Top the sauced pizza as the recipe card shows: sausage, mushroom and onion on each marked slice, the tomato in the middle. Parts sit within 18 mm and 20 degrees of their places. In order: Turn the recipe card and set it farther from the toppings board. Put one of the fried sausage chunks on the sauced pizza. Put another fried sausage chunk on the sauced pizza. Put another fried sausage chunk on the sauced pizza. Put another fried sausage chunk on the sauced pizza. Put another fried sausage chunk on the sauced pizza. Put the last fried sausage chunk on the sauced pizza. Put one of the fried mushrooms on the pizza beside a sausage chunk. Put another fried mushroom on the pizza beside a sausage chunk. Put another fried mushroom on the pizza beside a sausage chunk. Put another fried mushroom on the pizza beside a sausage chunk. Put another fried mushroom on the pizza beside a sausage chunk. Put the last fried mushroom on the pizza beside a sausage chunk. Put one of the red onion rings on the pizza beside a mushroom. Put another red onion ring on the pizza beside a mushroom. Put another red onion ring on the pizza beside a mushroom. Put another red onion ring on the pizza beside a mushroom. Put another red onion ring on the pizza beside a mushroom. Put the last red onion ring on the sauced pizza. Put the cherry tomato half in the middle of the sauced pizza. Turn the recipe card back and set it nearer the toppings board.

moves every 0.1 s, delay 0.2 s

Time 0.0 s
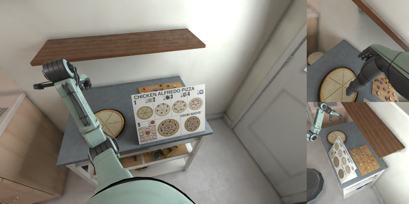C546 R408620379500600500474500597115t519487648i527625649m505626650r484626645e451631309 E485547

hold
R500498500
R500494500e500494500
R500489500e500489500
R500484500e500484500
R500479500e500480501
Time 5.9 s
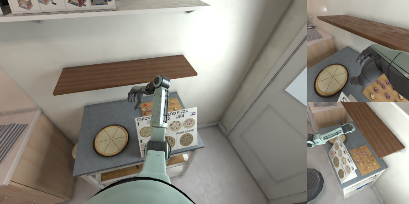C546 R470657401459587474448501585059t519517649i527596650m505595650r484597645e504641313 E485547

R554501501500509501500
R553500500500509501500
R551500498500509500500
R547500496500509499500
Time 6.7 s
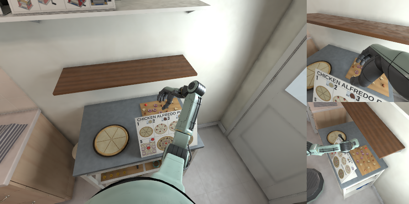C546 R513657402452587486472500596059t519517649i527596650m505595650r484597645e523641308 E485547

R506500499500501499500
hold
hold
R499513488t500501500i500498500m500499500r500498500
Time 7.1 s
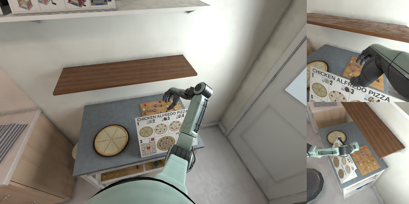C546 R522657401451587489477500597059t519517649i527596650m505595650r484597645e526641307 E485547

R499527477500501500500t500503500r500495500
R500531478t501509500i500495500m500498500r500494500
R501527485t500502500i500497500m500498500r500498500
R501524491t500503500i500495500m500495500r500497500
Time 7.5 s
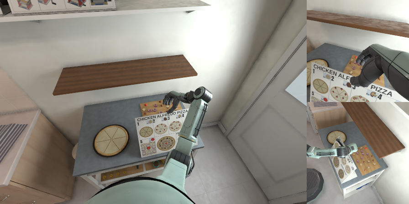C546 R522663396451587489478500598058t519518649i527594650m505595650r484594646e524646301 E485547

R502520494t499503500i500494500m500492500r500495500
R501512497m500494500
Rt500504500i500494500m500495500r500495500
Rt500504500m500496500r500496500
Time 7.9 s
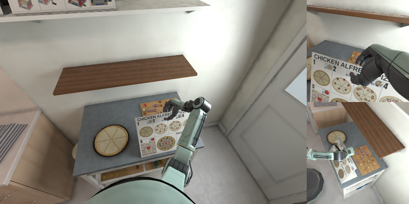C546 R522674391451587489478500598047t520523649i527588650m505589650r484589646e522650296 E485547

Rt500504500i500496500m500496500r500495500
R500500500t500504500i500494500m500495500r500495500
Rt500504500i500494500m500496500r500495500
Rt500505500i500494500m500495500r500495500
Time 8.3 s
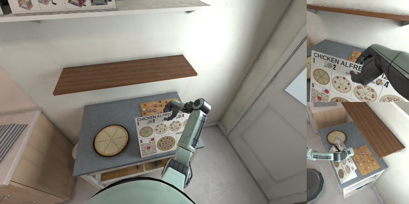C546 R522675391451587489478500598036t519528649i527582650m505583650r484583645e522650295 E485547

Rt500505500i500494500m500495500r500495500
Rt500505500i500494500m500495500r500495500
Rt500505500i500494500m500495500r500495500
Rt500505500i500494500m500495500r500495500
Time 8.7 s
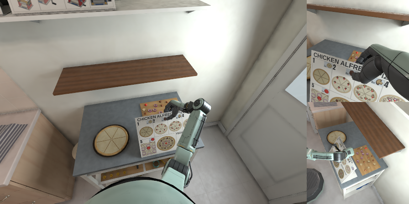C546 R522675391451587489478500598024t520533649i527575650m505577650r484577646e522650295 E485547

Rt500505500i500494500m500495500r500495500
Rt499500500i500493500m500495500r500495500
Rm500495500r500495500
Ri500498499m500495500r500495500
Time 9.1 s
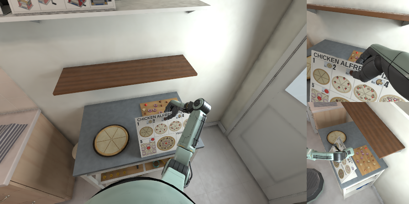C546 R522675391451587489478500598012t520538649i527567651m505571650r484570646e522650295 E485547

Rm500495500r500495500
Rt500504499i500497499m499500500r500496500
Rt501511497i500493498m500500499r500494500
Rt502517495i499490497m500498498
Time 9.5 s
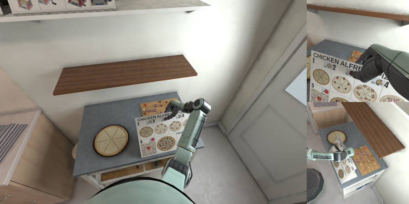C546 R522675391451587489478500598009t519537649i527564650m505565650r484564646e522650295 E485547

Rt502519494i499488495
Rm500497499
R500499499
R501496493
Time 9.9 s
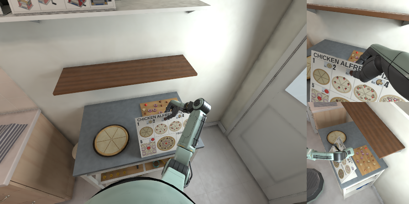C546 R522675391451587489478500598004t520539648i527562650m505563648r484559646e522650295 E485547

R503492486
R506487475
R508484465t501516495i500488496
R509485461
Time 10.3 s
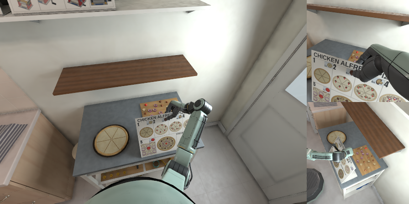C546 R523673388452587489478501598001t520541648i527562649m505561648r484558646e522651293 E485547

R508486462
R506487470i498487495m500499500r500497498
R504487479
R503484490
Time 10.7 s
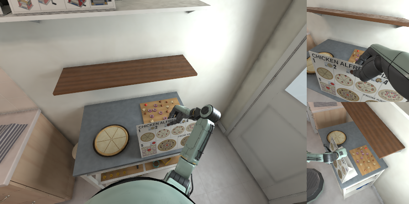C546 R527667372452587490479499598000t520543648i528560650m505562648r484559646e522656284 E485547

R501482497
R500481500
R500484501
R500490500
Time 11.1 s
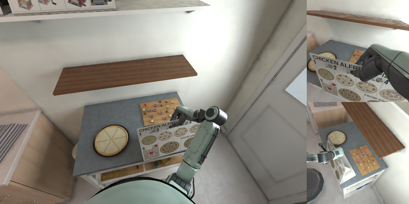C546 R528660366451587490479500598000t519543648i527560650m505561648r483558645e523656283 E485547

hold
hold
R500499500
hold
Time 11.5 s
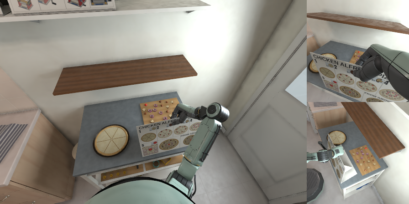C546 R528656366451587489478500598000t519543648i527560650m505561648r483558645e524655285 E485547

R501499500500501500500
R502499500500503500500
R504499500500505500500
R506499499500507500500
